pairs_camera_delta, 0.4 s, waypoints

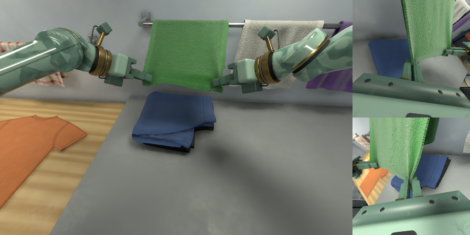R 121 -99 473, -59 6 80, 80 -10 59, 8. L -87 -117 489, 69 11 72, 70 18 -69, 4. Base. Head 5 38. Camera 1257, 0 -79 -62

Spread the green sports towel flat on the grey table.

R: position x=-5 y=+8 z=-61 rotation rx=-3.7 ry=-0.1 rz=+0.2 grip=-3 | L: position x=-5 y=+18 z=-61 rotation rx=-5.0 ry=+0.1 rz=+1.8 grip=-4 | base forward=-1 left=+0 turn_left=+0.1 | head pan=+0.1 tilt=+0.0
